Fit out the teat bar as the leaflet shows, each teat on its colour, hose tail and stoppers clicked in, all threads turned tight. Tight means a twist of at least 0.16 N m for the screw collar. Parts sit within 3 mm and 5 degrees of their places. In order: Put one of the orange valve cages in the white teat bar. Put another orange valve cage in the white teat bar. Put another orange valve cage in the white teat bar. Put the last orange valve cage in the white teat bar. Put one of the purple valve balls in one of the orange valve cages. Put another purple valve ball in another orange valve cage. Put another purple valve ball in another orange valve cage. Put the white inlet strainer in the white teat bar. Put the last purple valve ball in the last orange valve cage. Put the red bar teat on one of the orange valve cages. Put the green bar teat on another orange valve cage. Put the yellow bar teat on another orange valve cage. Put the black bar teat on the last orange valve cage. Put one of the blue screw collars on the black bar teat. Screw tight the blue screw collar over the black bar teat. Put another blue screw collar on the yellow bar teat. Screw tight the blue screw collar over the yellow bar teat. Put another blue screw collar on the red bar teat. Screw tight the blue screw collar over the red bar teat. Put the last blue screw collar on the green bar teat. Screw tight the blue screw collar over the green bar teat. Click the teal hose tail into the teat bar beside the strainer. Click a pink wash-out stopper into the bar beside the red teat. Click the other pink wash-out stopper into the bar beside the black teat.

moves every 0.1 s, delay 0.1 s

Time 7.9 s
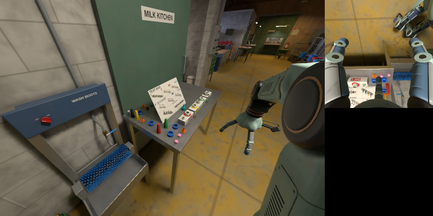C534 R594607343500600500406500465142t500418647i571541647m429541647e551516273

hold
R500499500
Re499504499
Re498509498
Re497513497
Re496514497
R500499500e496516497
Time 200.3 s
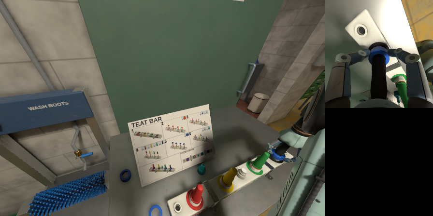C534 R641620331500600500438500422050t500467646i528517647m471517646e575524284

R500500500500456500500
R500501500500446500500
R500500500500442500500t500499500i501501500
R499500500500442500500t500499500m499500500
R500500499500440500500i501501500
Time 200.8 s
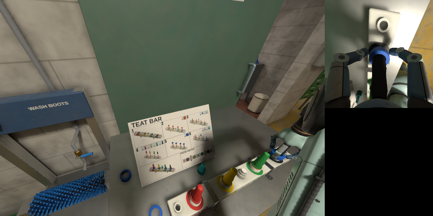C534 R641620331500600500518500402056t500464646i531518647m469518646e575524284

R500500499500440500500t500499500
R500500500499440500500
R500500500499441500500
R500500500500441500500
R500500500500441500500
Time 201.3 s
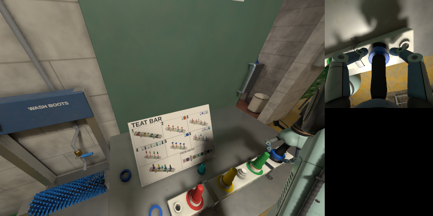C534 R641620331500600500599500483058t500463646i532519647m469518646e575524284

R500500500500440500500
R500500500500441500500
R500500500499441500500
R500500500499441500500
R500501500499440500500
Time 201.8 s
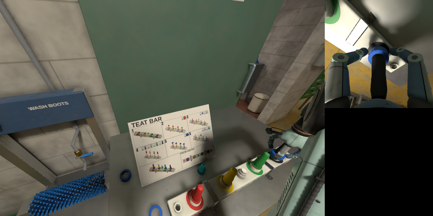C534 R641620331500600500567500574058t500463646i532519647m469518646e575524284

R500500500500441500500
R500500500500441500500
R500500500500440500500
R500500500499440500500
R500500500499440500500
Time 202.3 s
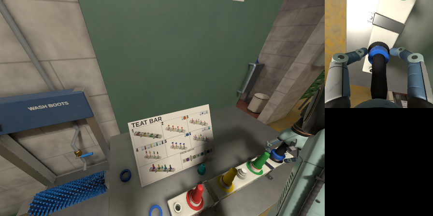C534 R641620331500600500452500588058t500463646i532519647m469518646e575524284

R500500500500441500500
R500500500500440500500
R500500500500441500500
R500500500500441500500
R500500500500444500500
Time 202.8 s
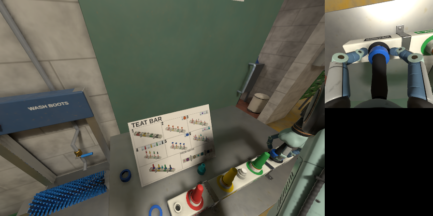C534 R641621331500600500400500508058t500463646i532519647m469518646e575524284

R500500500500462499500
R500500500500483499500
hold
hold
hold
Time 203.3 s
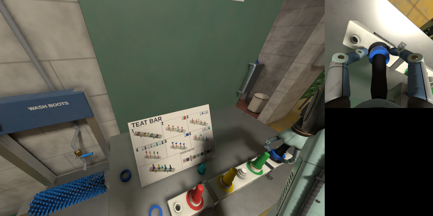C534 R641620331500600500408501462058t500463646i532519647m469518646e575524284

hold
hold
R500501500
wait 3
R500500500500503500500t500505500i495497500m504498500
R500500500500507500500
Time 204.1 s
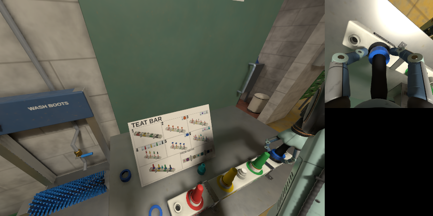C534 R641621331500600500407501462057t500463646i532518647m469518646e575524284

R500500500500518500500t500505500i495497500m504498500
R500500500500531500500t500505500i495497500m504498500
R500500500500545501500t500505500i499500500m504498500
R500500500500554501500t500504499i493497498m505496499
R500500500500559500500t500512495i482491492m515490493
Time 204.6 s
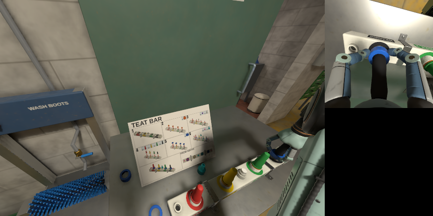C534 R641621331500600500401500517048t500469647i529516647m473516647e575525284

R499500500500559500500t500520491i473485486m524485487
R499500501500559500500t500522491i472484485m526484486
R500500500500560500500i473485486
R500499500501559500500
R500499500501560500500
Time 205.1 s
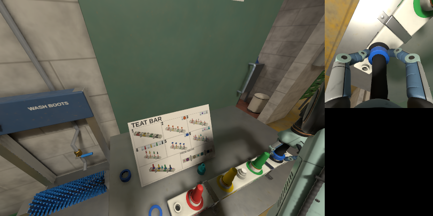C534 R641621330500600500470500595044t500470646i526515646m474515646e575525284

R500499501500561500500
R500499501500559500500
R500499501501560500500
R500499500501560499500i474484487m526486487
R500499500500560499500
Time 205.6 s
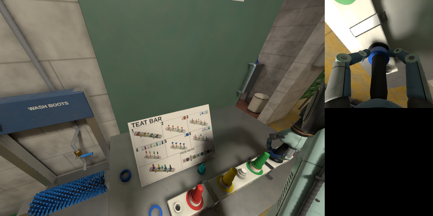C534 R641621331500600500573500569044t500470646i526515646m474515646e575525284

R500499501500560500500
R500499501501560500500
R500499501501560499500
R500499501500559499500
R500499501500559500500
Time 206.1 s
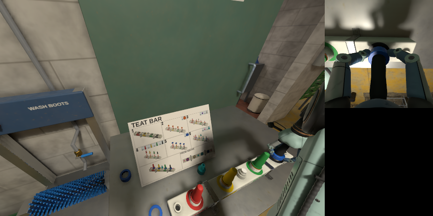C534 R641621331500600500589500455044t500470646i526515646m474515646e575525284

R500499500500560500500
R500499500500559499500
R500499500500561499500
R500499500500560500500
R500499500500560500500
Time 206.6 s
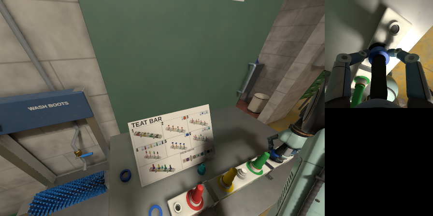C534 R641622331500600500498500400044t500470646i526515646m475516646e575525284

R500499500500558500500
R500499500500549500500
R500499500500536500500
R500499500500519500500
R500499500500507500500i474483486m525484486
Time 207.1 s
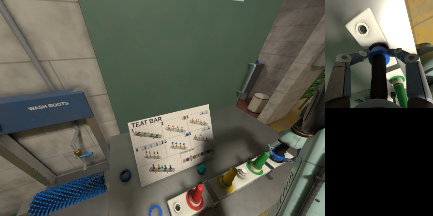C534 R641622331500600500429500429044t500470646i527515646m475516646e575525284

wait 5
R500498500
hold
hold
R500498500500498500500t500511497i486491495m513491495
R500498500500496500500t500499500i499500500m501500500
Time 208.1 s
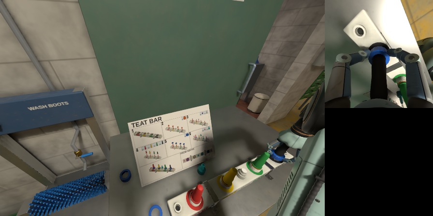C534 R641622330500600500430500429044t500470646i527515647m474515646e575525284

R500498500500492500500t500498500i502501500m498501500
R500499500500487500500t500496500i503501500m497502500
R500500500500472500500t500495500i505502500m496503500
R500500500500457500500m496503500
R500500500499446500500m497501500
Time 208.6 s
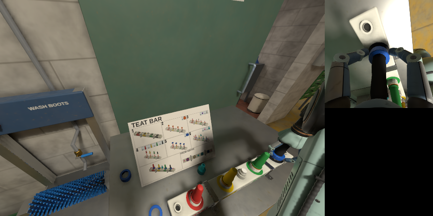C534 R641621331500600500464500407056t500464647i532518647m469518647e575524284

R500500500499442500500i501501500
R500501500500441500500
R500500500500441501500
R500500500500440500500
R500500500500440500500
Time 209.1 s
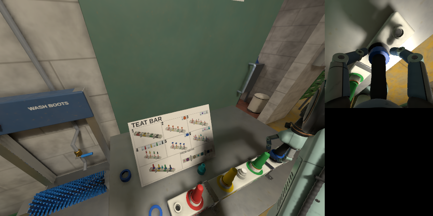C534 R641621331500600500567500426058t500463647i533519647m468518647e575525284

R500500499499440500500
R500500500499441500500
R500500500500440500500
R500500500500441500500
R500500500500441500500
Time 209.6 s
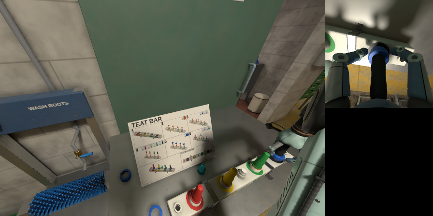C534 R641621331500600500593499538058t500463647i533519647m468518647e575524284

R500500500499442500500
R500500500499444500500
R500500500500451501500
R500500500500471501500
R501500500500490500500
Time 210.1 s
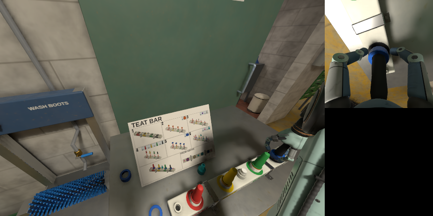C534 R641621331500600500538500593058t500463647i533519647m468518647e575525284

hold
R500500500
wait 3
R500501500
hold
hold
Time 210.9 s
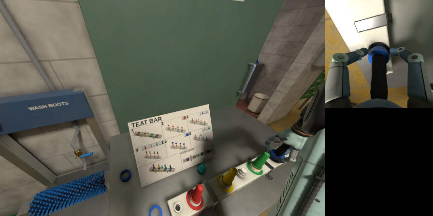C534 R641621331500600500538500593058t500463647i533519647m468518647e575525284

hold
R499500500500503500500t500505500i495497499m505498500
R500500500500508500500
R500500500500518500500t500505500i495497500m505498500
R500500500500530500500t500502500i496498500m504497500
R500500500500544500500t500499500i496498500m501499500
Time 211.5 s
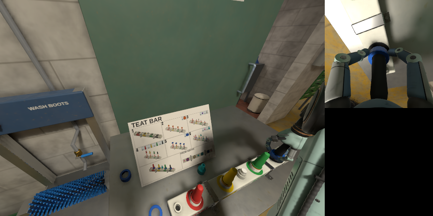C534 R641621331500600500556500583049t500468647i528516647m472517647e575525284

R500500500500554500500t500505499i494497498m506496498
R500500500500559500500t500514495i484492493m516490493
R500500500500559500500t500521492i475486487m525485487
R500500500500560500500t500522491i473485486m527484486
R500500500501558500500
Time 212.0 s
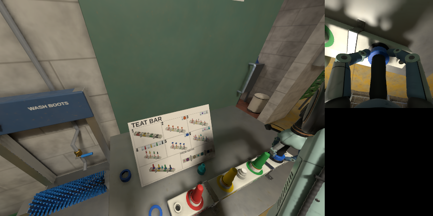C534 R641622331500600500599500485044t500470646i526514646m474516646e576525284

R500499500501549499500i473486487
R500499500500539499500
R500499500500533500500
R500499500500533500500
R500499500500533500500i471488486m524482487
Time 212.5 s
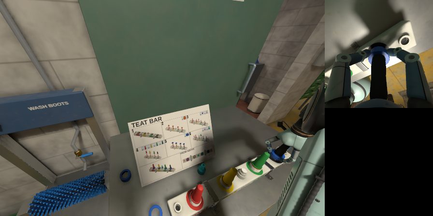C534 R641622330500600500563500422044t500470646i528512646m476518646e575525284

R501499501500532500500
R501500501500524500500i469492486m522480487
R499500499500490500500i468494486m520476487
Ri468497487m518473487
hold
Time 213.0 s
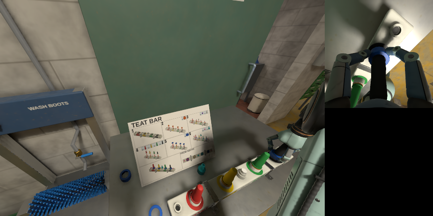C534 R641622331500600500549500413044t500470646i526512646m476519646e575525284

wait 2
R499500500500500500500
hold
R499499499
hold
R500500500i473494487m523475486
hold
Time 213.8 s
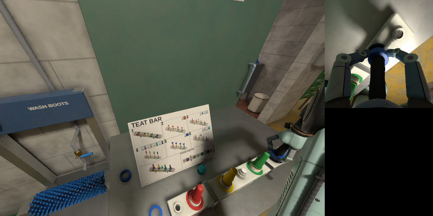C534 R642622331500600500551500414044t500470646i524513646m473518646e576525284

hold
R499500500i473495488
Rt500515494i481493491m521484490
R498499499t500505499i493499498m506493498
R497499498t500499500i501500500m499500500
Rt500497500i502502500m497501500
Rt500495500i503502500m495502500
Rt500489500i510508500m490504500
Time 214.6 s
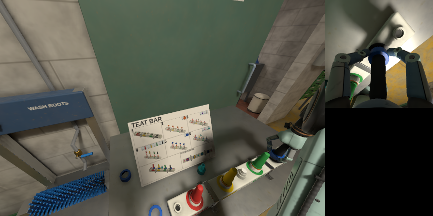C534 R641622330500600500550500414052t500466646i529514646m471520647e575525284

Rt500491500i510509500m493502500
Ri507506500
Ri502502500
Rm499499500
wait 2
R499499500
R499493500
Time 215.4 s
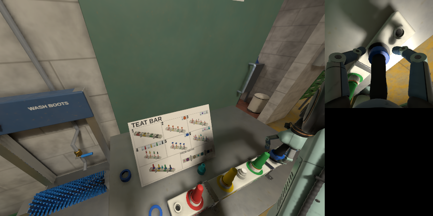C534 R641621330500600500550500414069t500458646i537522646m464521647e575524284

R500486500
R500474500
R500463500
R500452500
R498448500499498500500
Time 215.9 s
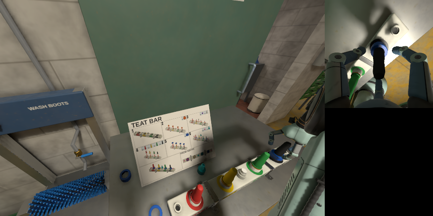C534 R641608330500600500550500414069t500458646i537522646m464521647e572522281

R484456502499491501500
R467468504500483501500
R454483504500477500500
R447496504500474500500
R444503504499472501500
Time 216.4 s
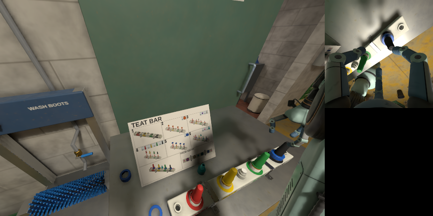C534 R625590332500600500572500430069t500458646i537522646m464521647e558517274

R444505504499471501500
R444506503500472501500
R444508502500472501500
R444509501500471501500
R445509501500471501500
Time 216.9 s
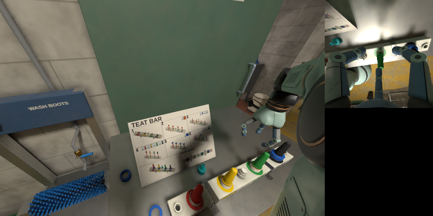C534 R592594333501600499598499482069t500458646i537522646m464521647e544513263

R445509499500472501500
R446509498500472501500
R445509496500470501500
R446508494500470501500
R445508491500469502500
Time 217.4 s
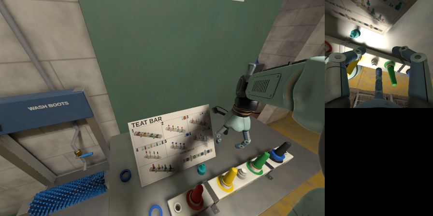C534 R565599332501600499595499531069t500458646i537522646m464521647e541512250

R446508489500468502500
R446507487500466501500
R447506484500465501500
R448505482500464501500
R447503481500461501500
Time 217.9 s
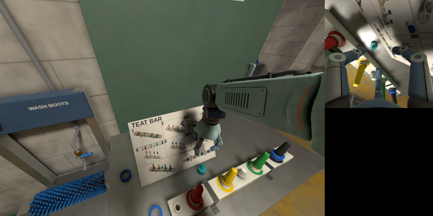C534 R536602324501600500559499581069t500458646i537522646m464521647e546511242

R447502479499460501500
R449502479499460502500
R449502477499458502500
R450501477499458501500
R449501477499457501500
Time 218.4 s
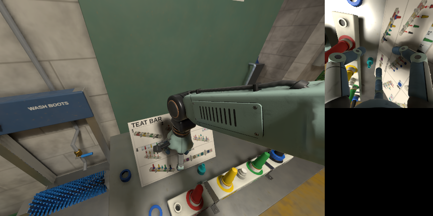C534 R508603312500600500485500599069t500458646i537522646m464521647e554511245

R449501478499458501500
R447502478499458501500
R447503480499460500500
R447505484500463499500
R446509489500467499500
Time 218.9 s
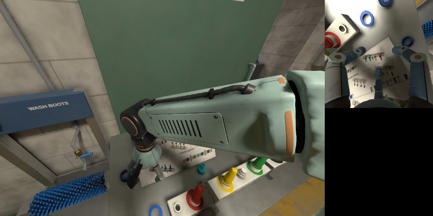C534 R480604300501600500420501560069t500458646i537522646m464521647e548512258

R447515500500478499500
R452522512500491499500
R462531524500504499500
R472537530501514499500
R485536527501516500500
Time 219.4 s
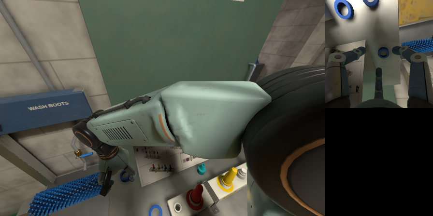C534 R456616304505600501409504542069t500458646i537522646m464521647e524519271

R493533520501514501500
R497526511501509501500
R499518505501504501500
R500508502
hold
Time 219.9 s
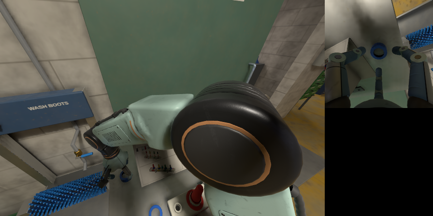C534 R453630311505600501418503557069t500458646i537522646m464521647e517523276

hold
R501507501t500504500i496497500m504498500
R501513502
R500515502t500505500i496497500m504498500
R500514501t500504500i496498500m504497500
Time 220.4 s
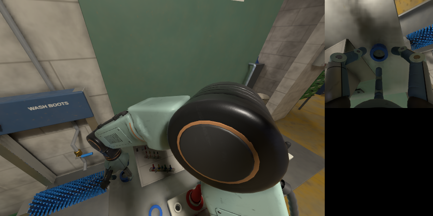C534 R453634312504600501418503557061t500461646i534519647m467519647e515525277

R500511500t500504500i496498500m504497500
R500507500t500504500i496498500m505497500
R500503500t500504500i496498500m505498500
Rt500504500i496498500m505498500
Rt500499500i496498500m501500500
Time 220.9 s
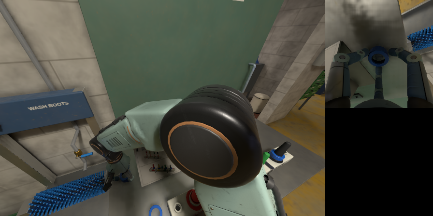C534 R453638312504600501418503557049t500467646i529516646m472516647e514526278

R500500500t500499500i496498500m499500500
R500499500t500508498i491495497m510493496
R500491500t500517495i481489492m521488491
R500480499t500523491i474485486m528484485
R502469493500496499500m527484486
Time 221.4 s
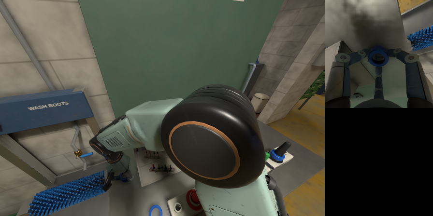C534 R453635312504600502418503557045t500468646i525515646m474515646e516524276

R504461486500491499500
R508459478499485500500
R515462473498478500500
R525467476498473500500
R534470482498471501500
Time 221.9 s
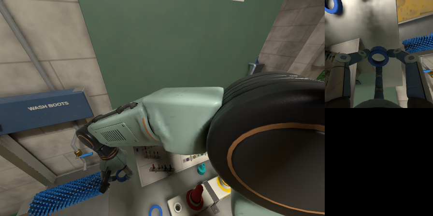C534 R460613301504600502404503527044t500469646i525515646m475515646e531516267

R542476494498473501500
R546483505498476501500
R548486513499477501500
R547488515499479501500
R549489517499480500500
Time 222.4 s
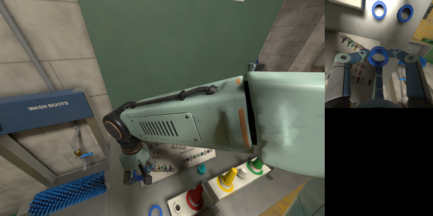C534 R484603303499600500402499481044t500469646i525515646m475515646e551512254

R549490517500480499500
R547490516500479499500
R548489516500478499500
R549488515500478498500
R548488514501478498500
